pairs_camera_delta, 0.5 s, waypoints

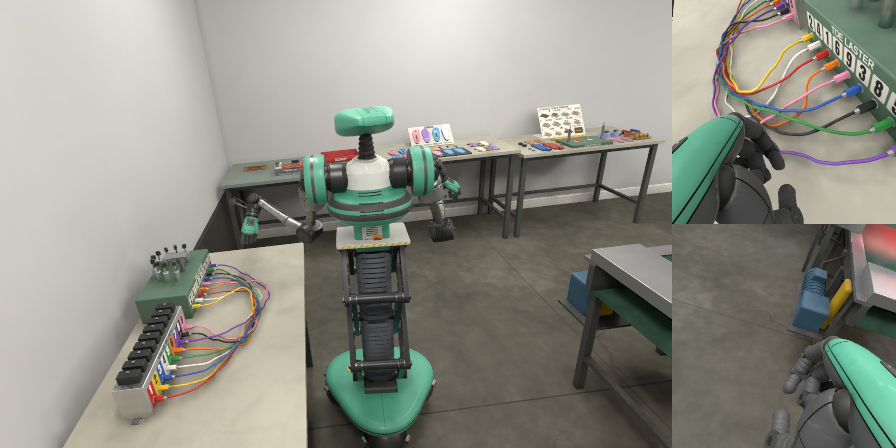R 557 -127 1980, -1 74 68, 100 6 -6, 7, tips 18 31 106, 18 63 108, 6 43 74, -10 40 66, -22 39 60. L -441 97 1903, -26 85 46, -8 -50 86, 7, tips 18 -31 106, 18 -63 108, 6 -44 74, -10 -40 66, -21 -39 60. Base. Camera 1766, -9 -91 -40

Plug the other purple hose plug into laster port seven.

done
